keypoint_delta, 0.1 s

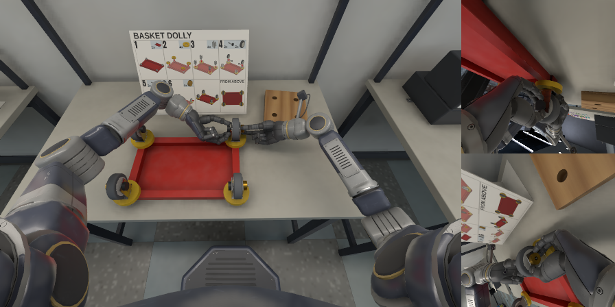R 48 512 430, -100 0 -2, -1 86 52, 28, tips 14 24 124, 24 67 125, 6 66 125, -10 43 56, -22 42 51. L -13 512 431, 100 0 1, -1 -82 57, 18, tips 13 -30 124, 24 -63 125, 6 -63 125, -10 -43 56, -22 -41 51. Base. Head 0 57. Camera 598, 0 84 54, 100 0 0

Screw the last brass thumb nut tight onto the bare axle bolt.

R499499500500516496501487505t501508499i500496499m500497499r500498509l501497507 L500501499500515497500483505t502485495i499507498m500507497r500500500l500500500 B500500500
